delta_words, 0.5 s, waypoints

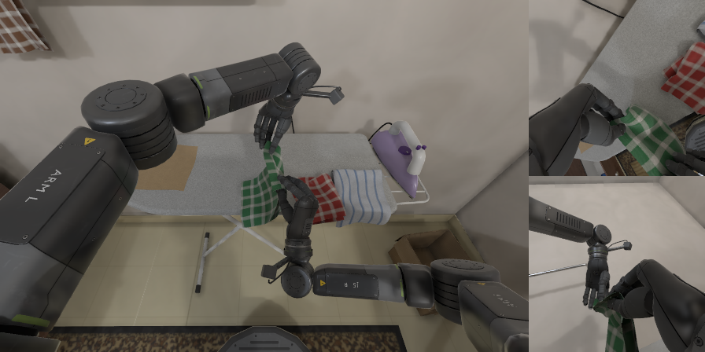R 42 433 362, -44 -12 89, 59 -79 18, 0, tips 16 39 125, 21 52 126, 3 48 126, -13 47 122, -27 49 109. L 20 419 467, -26 88 -40, 6 -40 -92, 0, tips 15 -39 124, 22 -52 126, 4 -54 125, -12 -47 122, -28 -51 109. Base. Head 0 49. Camera 1485, 0 75 66, 100 0 0

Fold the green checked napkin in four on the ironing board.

R right 15 down 30 cw 1 tipright 3t501519493i499490496m501495497r500501500l500501500 L right 20 down 30 tipaway 0 open 1t501494498i498506498m501502499r500500500l500499501 B500500500 E500500
